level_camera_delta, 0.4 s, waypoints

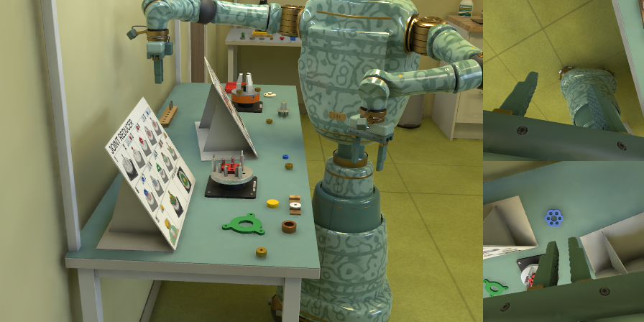R -250 430 1736, 0 100 1, 5 -1 100, 15. L 349 574 1424, 0 100 0, -73 0 69, 66. Base. Camera 1538, 1 37 93, 100 -2 0

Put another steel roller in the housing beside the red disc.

R501500501500500500500 L500499501500500500500 B450470500
